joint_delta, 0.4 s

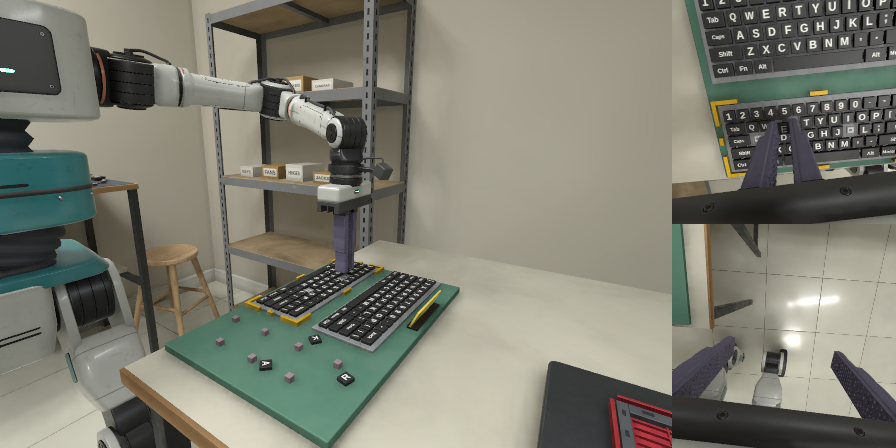R joints 107 39 -88 107 -74 98 -110, 415 -148 1018, 0 0 -100, 0 -100 0, 128. L joints 79 76 -95 95 86 -75 26, 420 458 796, 0 -1 -100, 12 -99 1, 15. Torso joints 329. Base. Camera 831 -72 1049, -61 75 -24, 77 63 0

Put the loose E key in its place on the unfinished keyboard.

L495501499490497506462485 B500500500
